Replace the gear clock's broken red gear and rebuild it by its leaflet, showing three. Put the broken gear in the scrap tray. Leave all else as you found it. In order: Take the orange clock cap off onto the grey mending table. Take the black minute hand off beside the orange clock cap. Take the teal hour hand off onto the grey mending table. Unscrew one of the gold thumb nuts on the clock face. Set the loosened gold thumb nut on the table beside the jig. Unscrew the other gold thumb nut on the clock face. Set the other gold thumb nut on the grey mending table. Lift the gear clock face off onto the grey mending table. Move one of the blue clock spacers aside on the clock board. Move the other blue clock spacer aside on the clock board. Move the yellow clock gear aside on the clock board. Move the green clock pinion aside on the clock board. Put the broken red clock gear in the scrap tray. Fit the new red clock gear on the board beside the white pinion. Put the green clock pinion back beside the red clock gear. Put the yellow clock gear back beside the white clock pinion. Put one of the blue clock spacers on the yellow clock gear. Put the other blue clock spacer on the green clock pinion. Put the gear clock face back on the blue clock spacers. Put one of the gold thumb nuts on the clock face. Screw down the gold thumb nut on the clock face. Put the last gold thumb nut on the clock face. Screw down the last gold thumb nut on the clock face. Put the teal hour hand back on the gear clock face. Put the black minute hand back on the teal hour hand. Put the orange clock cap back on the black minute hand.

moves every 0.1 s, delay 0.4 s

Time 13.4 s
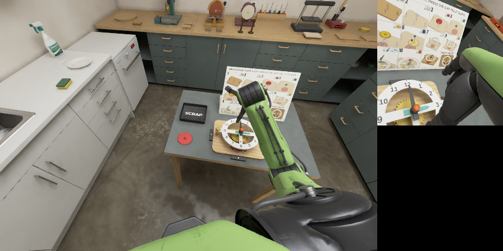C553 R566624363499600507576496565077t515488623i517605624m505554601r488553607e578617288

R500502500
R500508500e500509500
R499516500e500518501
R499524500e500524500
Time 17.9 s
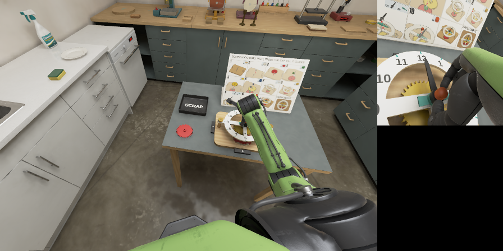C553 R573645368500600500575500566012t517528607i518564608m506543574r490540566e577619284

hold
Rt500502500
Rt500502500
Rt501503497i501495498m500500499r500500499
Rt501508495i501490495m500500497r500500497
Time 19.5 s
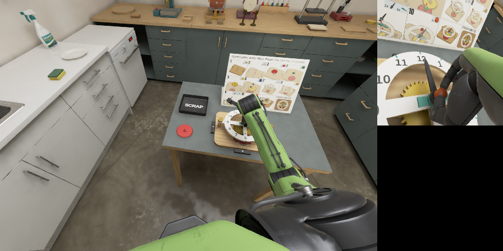C553 R573645368500600500575500566004t518534606i518563607m506543567r490541559e577619284

R487489504500493500500t501506497i501493497r500501499
R480495505500488500500m500501499r500501499
R475501506501484500500m500501499
R472504507501482500500
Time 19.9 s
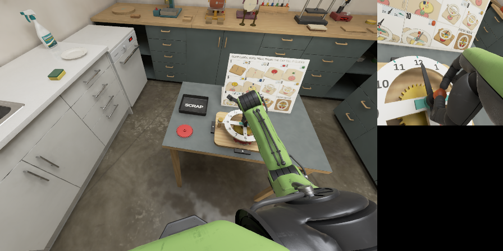C553 R573640368500600500576500565004t518534606i518562608m506543564r490542557e577618286

R470505508501482500500
R469505509501482500500
R467506509501482500500
R465506509501482500500
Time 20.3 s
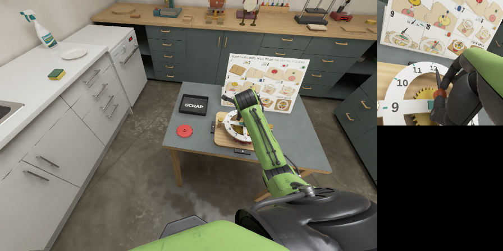C553 R564639370500600500563499578005t518534606i518562608m506545563r490543556e574620287

R463507509501483500500
R462510509501483500500
R461515510501483500500
R463525510501484500500
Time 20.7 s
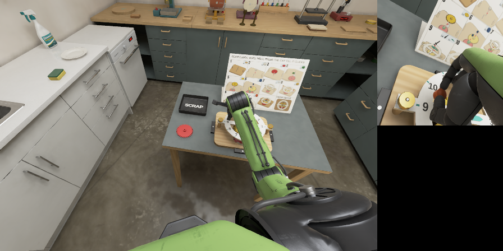C553 R551641374501600502541498591005t518534606i518562608m506545563r490543555e566623287

R468533508500486500500t500507497i501492496
R475538506500489500500t500509496i501490495
R481538504500492500500t501511495i502489494
R488533502501495501500t501512494i503487493
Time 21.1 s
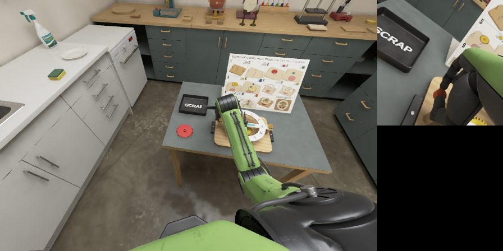C553 R536646378501600503518497598005t518534606i518562608m506545563r490543555e555626288

R494525501501497500500t501514493i503486492
R498517500t501513493i502487492
R500511500t501508496i501491495
R500506500t501506497i501493496
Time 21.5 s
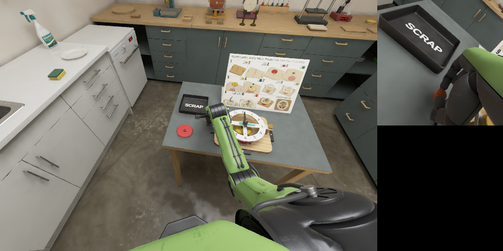C553 R527661381500600502503498600005t518534606i518562608m506545563r490543555e547628286

R500504499500500500500t501507498i502492496
Rt501509497i502490495
Rt501510496i502489494
Rt501508497i501491495
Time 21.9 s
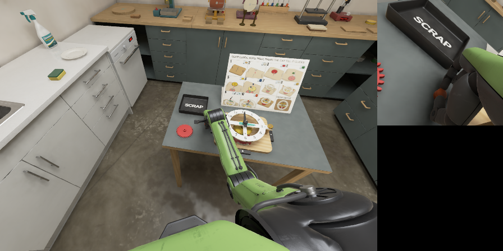C553 R526667381500600504501496600005t518534605i518562608m506545563r490543555e546629285

Rt500503499i500497498
Rt500499500i500501500
Rt500497500i500502500
Rt501496501i500503500
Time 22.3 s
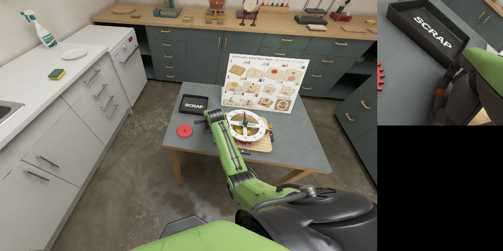C553 R526667381500600504501496600005t517534605i519562608m506545563r490543555e546629285

Rt500495501i499504500
Rt500491501i499507500m500499505r500498504
Rt499492501m500498507r500499505
Rm500499508r500500506
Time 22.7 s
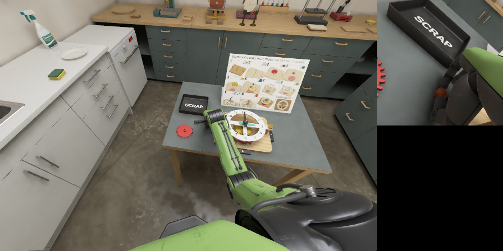C553 R526668381500600504501496600007t517533605i518564608m506545563r490543555e546629284

Ri499501500m500500506r500499506
R500499500t500499500m500500504
R500494500m500500503r500498504
R500488500500501500500t500497500i500502500
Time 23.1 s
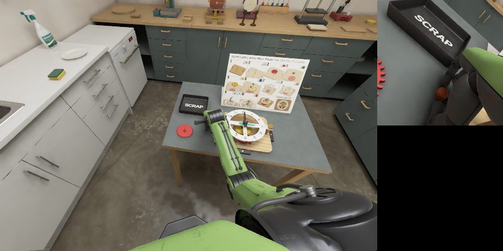C553 R526668381500600503501497600019t517524606i517571608m506544568r490542559e546629284

R501480500
R502474500500502500500
R509467498500505500500
R517464496500508500500
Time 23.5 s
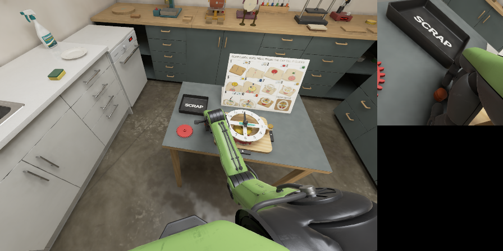C553 R526667381500600504501496600020t517523606i517572608m506544574r490540565e546629284

R526466493499511500500
R532471491499514500500
R536479490499516500500
R537486490499517500500
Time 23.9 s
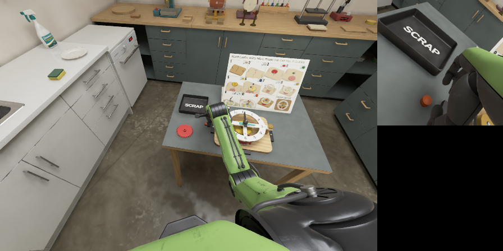C553 R528655380500600504506496600024t517520606i517573608m506544574r490540566e548628286

R536491491499517500500
R535493491498517500500
R533495491498517500500
R532496492499517500500
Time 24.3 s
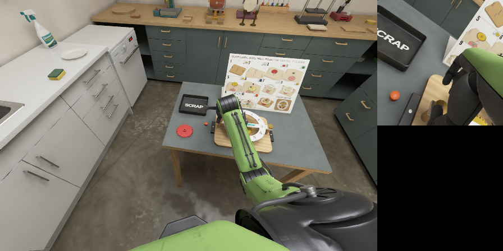C553 R541645377500600503526497596024t517520606i517574608m506544574r490540566e556626287

R531496492499517500500
R530496492499517500500
R528496493499517500500
R526498493500516500500
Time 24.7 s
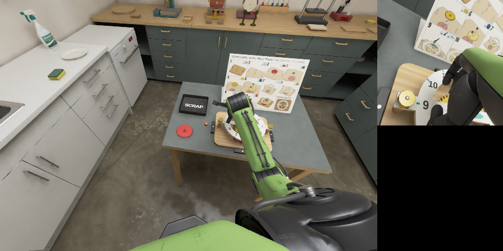C553 R555642373500600501549499587024t517520606i517574608m506544574r490540566e566623287

R522503494500513500500
R518509495500509500500
R511513497
R504513498500500500500
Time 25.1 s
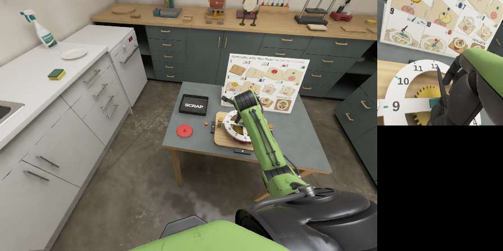C553 R567641370500600500568500573024t517520606i517574608m506544574r490540566e573620287

R500508499
hold
R500500500500499500500
hold
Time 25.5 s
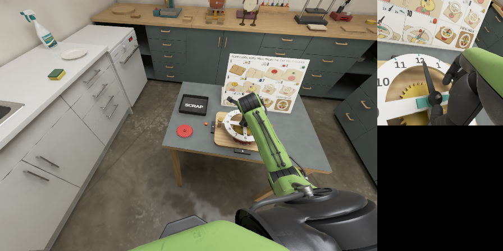C553 R573644368499600500576500565024t517520606i517574608m506544574r490540566e577619285

hold
R500502501
R500504501500499500500t500504500i500496500
R500505501t500505500i500495500
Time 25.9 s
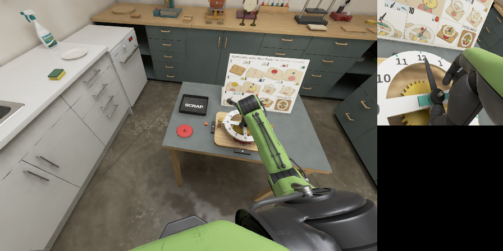C553 R573646368500600500575500566024t517520606i517574608m506544574r490540566e578619284

R500505500500499500500
R500504500t500503500i500495500
Ri500495500
Rt500502500i500495500
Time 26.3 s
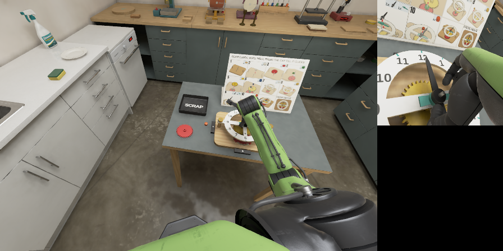C553 R573647368500600500574500567021t517522606i517572608m506544574r490540566e577620284

Rt501502500i501495500
Rt501503500i500501500
Rt500504500i500501500
Rt500504500
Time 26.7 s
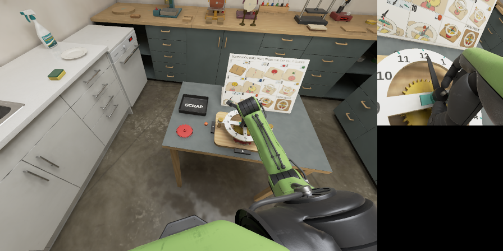C553 R573648368500600500574500567014t517526606i517566608m506544574r490540566e577620283

Rt500504500
Rt500500499i500498499
Rt500502498i501494498m500500498r500501498
Rt500505497i501492496m500500497r500500497
Rm500500497
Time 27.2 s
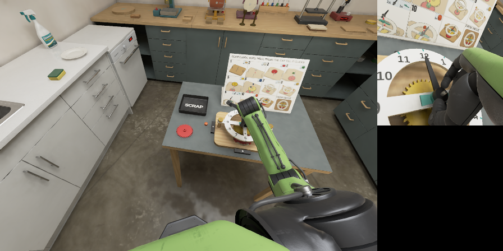C553 R573648368500600500574500567010t517530607i517566608m506544574r490540566e577620283

Rt501507497i501492497m500500497r500500497
Rm500500497r500500497
R500499499m500500497
R500496500m500500497r500500497
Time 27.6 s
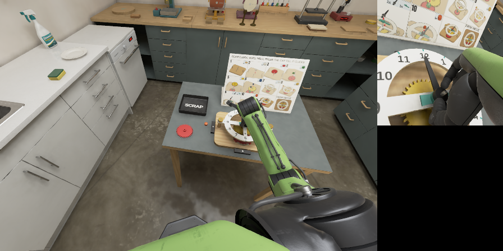C553 R573648368500600500574500567009t517530606i518564607m506544572r490540564e577620283

R500493500500501500500
R500488500500502500500m500500497r500501497
R499485499500503500500
R495481499500501500500m500500497r500501498
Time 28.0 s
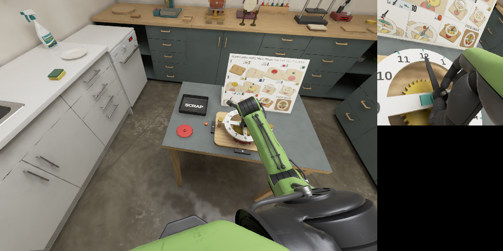C553 R573648368500600500574500567009t518530606i518564608m506544568r490540561e577620283

R489480498500498500500
R481487497500491500500
R474498496500486500500m500501499r500501499
R470505495499483500500
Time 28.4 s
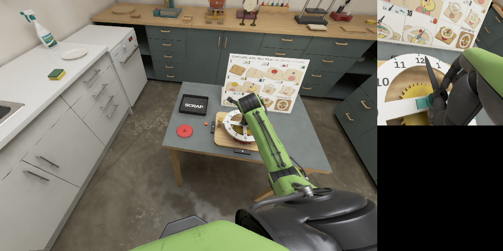C553 R573643368500600500576500565009t518530606i518564608m506544565r490541557e577619285

R468506496500482500500
R467507496500482500500
R466507495500482500500
R465507495500482500500
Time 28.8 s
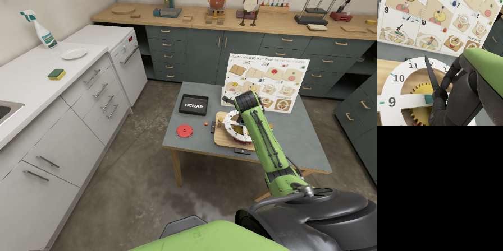C553 R565639367500600500566500575009t518530606i518564608m506544563r490542556e575620285

R464507496500482500500
R464509496500482500500
R463513495500482500500
R464523495500482501500
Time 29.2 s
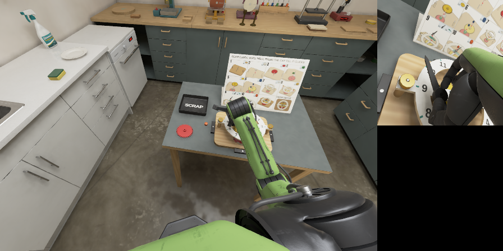C553 R552642365500600500545500589010t518530606i518564608m506545563r490542556e569625282

R466532495500483501500
R472537496500486501500
R479537497500489500500
R488532498500493500500
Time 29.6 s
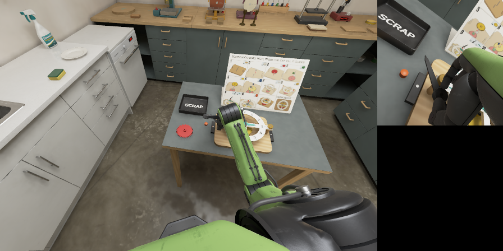C553 R537646363501600500520500598010t518530606i518564608m506545563r490542556e559629278

R495526499
R499518500501499501500
R499512500
R500506499
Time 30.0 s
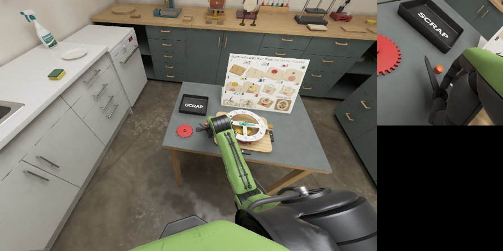C553 R527661362501600500501500600010t518530606i518564608m506545563r490542556e551633272

R500502500500500500500
hold
hold
Rt500505498i501494497r500501500
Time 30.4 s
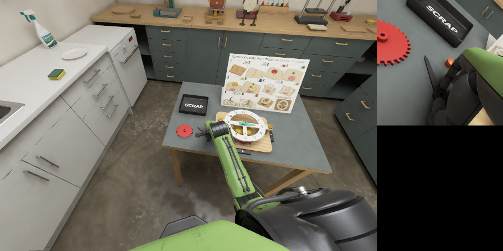C553 R526668362500600501500499600010t518530606i518564608m506545563r490542556e550634269

Rt500502499i500498499r500501500
Rt500499500i500501500r500499500
Rt500497500i500502500r500499500
Rt500496501i500503500
Rt499495502i499504500
Rt499493500i499509500m500499505r500499504
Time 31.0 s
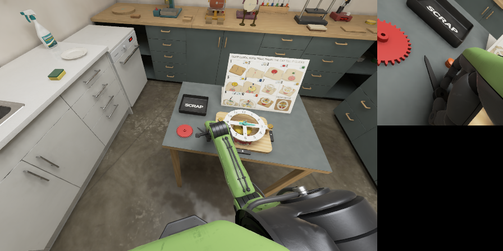C553 R526668362500600501500499600010t518530605i517565608m506545563r490543556e550634269

Rt499494500i499507500m500498507r500499505
Ri500504500m500499509r500499505
Rm500500506r500499506
R500498500m500501504r500499505
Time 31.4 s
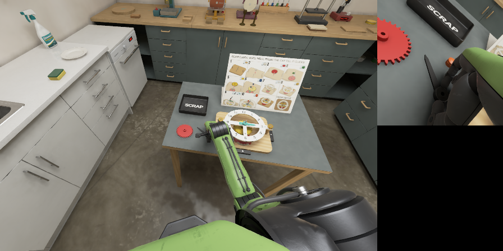C553 R526668362500600500500500600016t517526607i517569608m506545563r490542556e550634269

R500493500
R500487500500501500500r500500502
R500480500m500500501
R501475500500502500500
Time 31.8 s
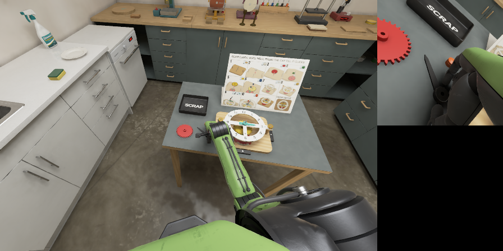C553 R526668362500600500500500600023t516520606i517574608m506543572r490540563e550634269

R508470501500506500500
R517467503500510500500
R526466504500513500500
R531469504499515500500
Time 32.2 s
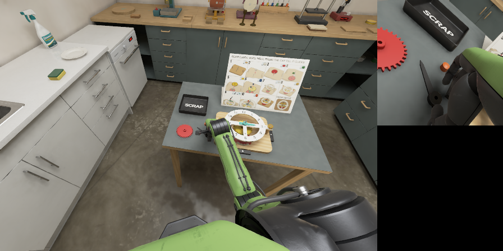C553 R526662362500600501501499600024t516520606i517574608m506544574r490540566e550634270

R533478504499517500500
R534487505500517500500
R535492505500517500500
R535494505500517499500
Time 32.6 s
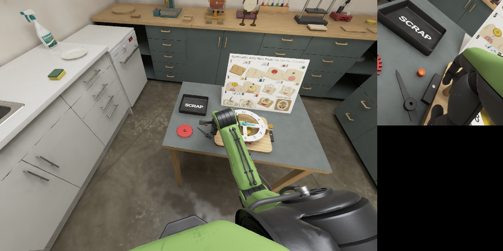C553 R534649363500600501516499599024t516520606i517574608m506544574r490540566e555631275

R534495504499517500500
R533495504499517500500
R533495504500517500500
R533495504500517500500
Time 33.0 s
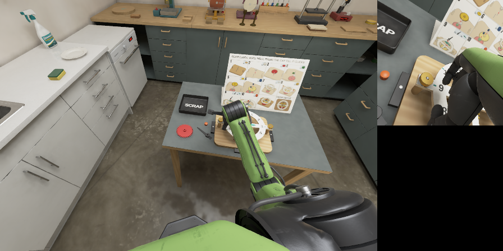C553 R548643365500600500539500592024t516520606i517574608m506544574r490540566e564627280

R532495503500517500500
R529498503500516500500
R523508503500511500500
R516517502
